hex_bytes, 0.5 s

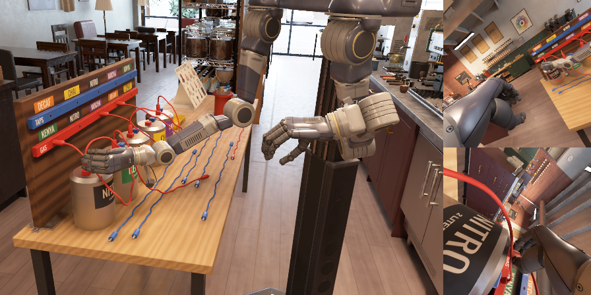R -395 506 1071, -99 4 16, -16 -9 -98, 9, tips 12 35 124, 21 60 127, -1 59 127, -14 55 123, -27 52 109. L 142 336 799, -46 88 13, 88 47 -6, 26, tips 15 -26 124, 21 -67 126, 4 -67 125, -12 -68 122, -28 -69 110. Base. Camera 734, 2 37 93, 100 -4 0

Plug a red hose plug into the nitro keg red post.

7BF8158047E17E77F9BC97AC50D98580C9EE8AF7F696B85E7F591D8257F78BF7FF7FF7FD803800800800BAC800800800800800800800800800800800800800800800800800800
